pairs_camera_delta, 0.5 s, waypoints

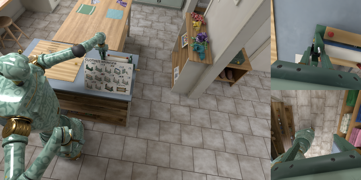R -366 325 883, -8 54 84, 12 84 -53, 110. L -313 -338 1454, -9 54 84, 99 16 0, 31. Base. Camera 1219, 9 -54 -84

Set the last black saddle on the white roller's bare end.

R: position x=+0 y=+0 z=+0 rotation rx=+0.2 ry=-0.3 rz=+0.2 | L: position x=+0 y=-1 z=+0 rotation rx=+0.0 ry=+0.1 rz=+0.2 grip=+15 | base forward=+0 left=+0 turn_left=+0.0
